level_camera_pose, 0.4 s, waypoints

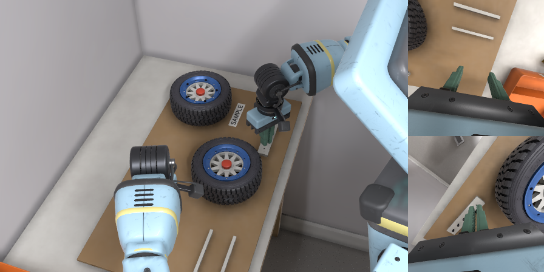R 132 1016 913, -1 100 0, -83 -1 -55, 5. L -129 930 594, 0 100 -1, -33 -1 -94, 57. Base. Camera 1078, -3 74 68, 100 4 0
R533754478499600500417499445005 L468732398500600499467499406057 B500500500

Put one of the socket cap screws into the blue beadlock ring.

R523739473499600499406499465000
